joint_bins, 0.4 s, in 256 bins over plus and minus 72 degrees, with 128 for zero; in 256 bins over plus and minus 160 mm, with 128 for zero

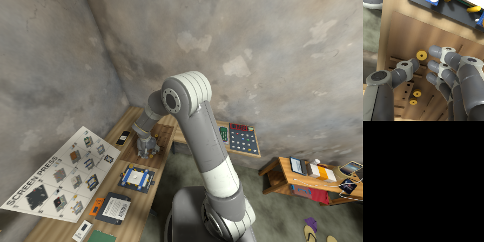R joints -29 34 16 113 -22 37 -47, 426 352 71, 0 6 -100, 0 100 6, 15, tips 0 -20 176, 30 18 178, 0 18 178, -30 18 178. Torso joints 763. Base. Camera 19 153 831, 67 -3 -74, -5 -100 0

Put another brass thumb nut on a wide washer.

127 129 127 128 128 128 129 27 128 128 128 128 128 128 128 128 128 128 128 128 128 128 128 128
